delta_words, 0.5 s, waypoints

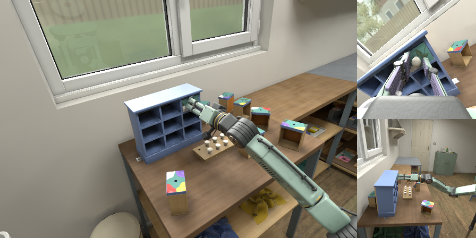R 31 331 694, -51 -1 86, 70 58 42, 30. Base. Camera 528, -5 48 87, 100 10 0

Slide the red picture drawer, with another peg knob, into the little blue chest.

R right 34 down 11 near 48 tipnear 10 cw 2 tipright 3 B500500500
